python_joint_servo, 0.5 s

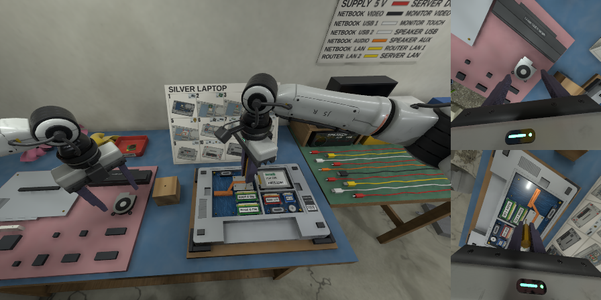R joints 86 24 -85 97 -93 94 140, 447 -67 931, 0 0 -100, 92 39 0, 17. L joints 95 68 -103 115 -92 81 -85, 404 318 890, 0 0 -100, 75 -67 0, 82. Torso joints 363. Base. Head 0 45. Camera 151 0 1335, 71 0 -71, 0 -100 0
right.servo_j([1.508, 0.411, -1.487, 1.690, -1.618, 1.638, 2.444])
right.gripper.move(0.017)
left.servo_j([1.654, 1.182, -1.801, 1.999, -1.608, 1.416, -1.482])
left.gripper.move(0.082)
torso.move(0.363)
base.move(0.000, 0.000, 0.000)
head.move(-0.001, 0.785)

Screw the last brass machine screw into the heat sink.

right.servo_j([1.514, 0.419, -1.495, 1.699, -1.612, 1.629, 1.262])
right.gripper.move(0.000)
left.servo_j([1.654, 1.182, -1.802, 1.999, -1.609, 1.415, -1.482])
